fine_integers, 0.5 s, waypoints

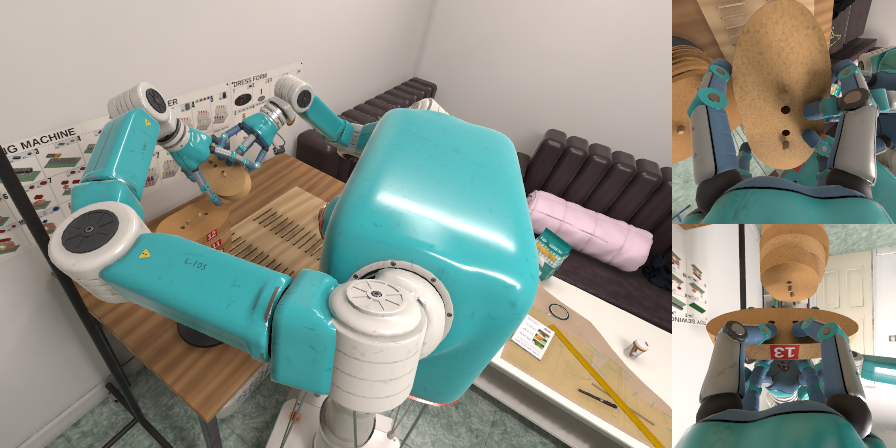R 421 -126 479, 37 74 -57, -43 68 60, 27, tips 0 -20 121, 20 0 122, 0 21 122, -20 0 122. L 432 -102 465, -32 -54 -78, 34 -84 43, 126, tips 0 71 123, 72 0 123, 0 -72 123, -72 0 123. Base. Camera 58 477 917, 13 -75 -65, -95 -28 13
42101,-12641,47867,-3433,23610,10267,2749,0,-1970,12132,2036,0,12230,0,2119,12206,-2036,0,12240,43185,-10229,46504,25363,3348,-5536,12610,0,7066,12332,7199,0,12289,0,-7213,12304,-7238,0,12287,0,0,0

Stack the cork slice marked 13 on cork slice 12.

42094,-12632,47884,-3434,23606,10269,1290,0,930,10232,-2264,100,8331,0,-2081,8406,2264,100,8240,43121,-10296,46441,25362,3346,-5538,11011,0,5998,12344,6549,0,12306,0,-6339,12336,-6260,0,12322,-1,-6,2
